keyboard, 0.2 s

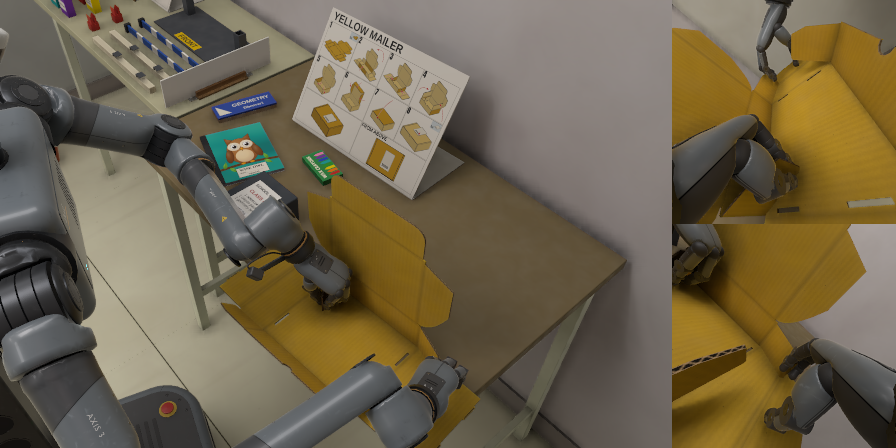R 159 985 545, 15 97 19, 53 -24 81, 57, tips 18 13 124, 27 87 125, 6 86 125, -16 87 121. L -13 994 746, 6 99 13, -91 0 41, 0, tips 17 -28 123, 23 -44 122, 6 -42 121, -14 -43 56. Base. Camera 1833, 0 72 69, 100 0 0

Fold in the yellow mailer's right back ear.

R> a4 w2 q7 z8 thumb -1 -3 0 index 0 -1 -1 L> r1 w1
